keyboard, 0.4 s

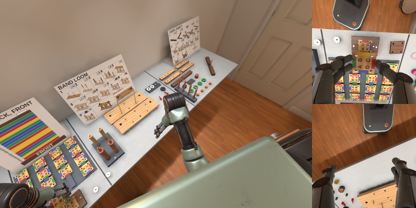R 71 652 324, 0 100 0, -92 0 -38, 126, tips 0 -75 146, 12 74 147, -12 74 147. L -398 672 18, 0 100 0, -71 0 -70, 50, tips 0 34 146, 12 -34 146, -12 -34 146. Base. Camera 787, 0 80 60, 100 0 0

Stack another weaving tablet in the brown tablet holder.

L> d8 f7 s13 x15
